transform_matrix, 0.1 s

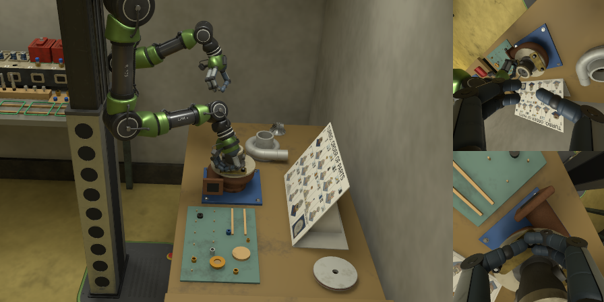R 378 -99 116, -7 5 -100, -82 56 9, 0, tips 0 -10 128, 12 3 127, -12 11 131. L 352 141 322, 13 -58 -81, 60 69 -40, 21, tips 0 19 129, 12 -18 131, -12 -19 130. Base. Camera 342 -1667 1184, 2 85 -53, 100 0 4
right matrix: -0.562 -0.824 -0.072 0.378 -0.827 0.560 0.049 -0.099 0.000 0.087 -0.996 0.116; gripper: 0.000; thumb: 0.000 -0.010 0.128; index: 0.012 0.003 0.127; middle: -0.012 0.011 0.131
left matrix: -0.787 0.604 0.125 0.352 0.436 0.689 -0.579 0.141 -0.436 -0.402 -0.805 0.322; gripper: 0.021; thumb: 0.000 0.019 0.129; index: 0.012 -0.018 0.131; middle: -0.012 -0.019 0.130
base: 0.000 0.000 0.000

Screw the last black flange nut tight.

right matrix: -0.569 -0.819 -0.071 0.377 -0.822 0.567 0.047 -0.099 0.002 0.085 -0.996 0.118; thumb: 0.000 -0.004 0.125; index: 0.012 0.002 0.127; middle: -0.012 0.003 0.127
left matrix: -0.787 0.604 0.126 0.351 0.436 0.688 -0.580 0.141 -0.437 -0.402 -0.805 0.322; index: 0.012 -0.019 0.131; middle: -0.012 -0.018 0.130
